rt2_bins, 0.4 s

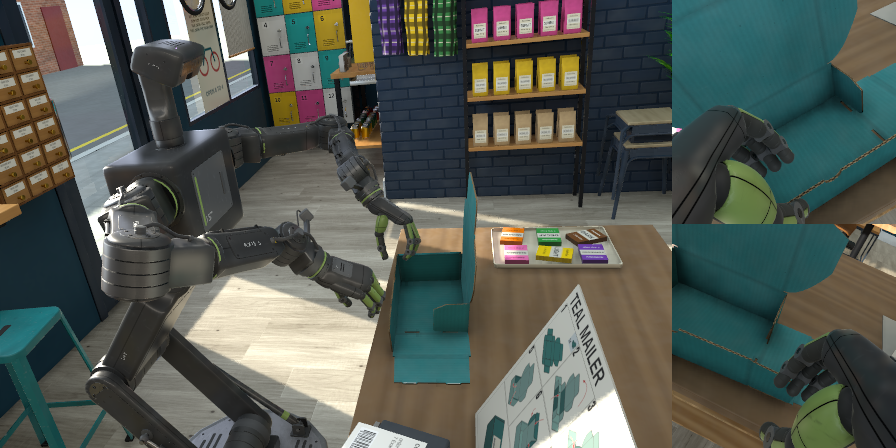R 445 -148 936, 1 35 -94, 100 5 2, 34, tips 15 23 124, 21 71 125, 4 71 126, -13 72 121, -27 74 109. L 496 60 935, -2 -35 -94, -99 10 -2, 35, tips 15 -22 125, 21 -72 125, 4 -72 125, -13 -72 122, -27 -74 110. Base. Camera 662 -1068 1523, -24 89 -40, 97 21 -12

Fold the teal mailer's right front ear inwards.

0 128 128 128 128 128 128 167 128 128 128 128 128 128 128 128 128 128 128 128 128 128 128 125 125 128 126 131 143 162 128 128 128 128 128 128 128 128 128 128 128 128 128 128 128 128 128 128
